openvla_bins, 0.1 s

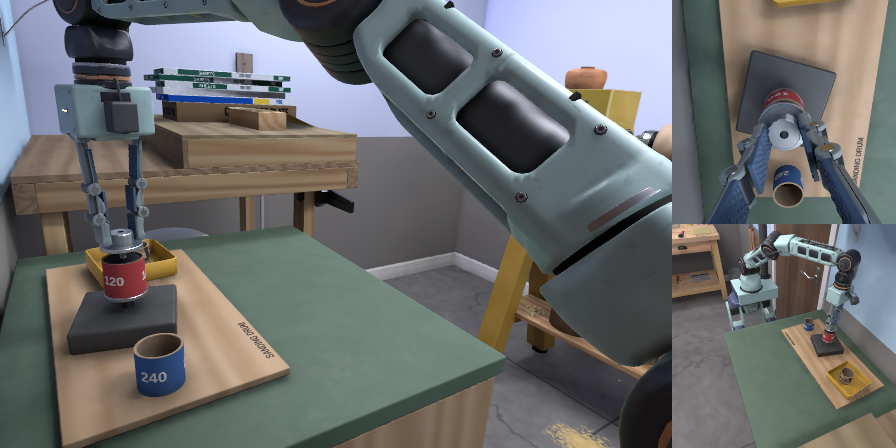R -295 3 587, -4 96 28, 65 -19 74, 30. Base. Camera 347, 5 -96 -28

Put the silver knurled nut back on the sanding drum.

128 130 129 128 128 128 42 128 128 128
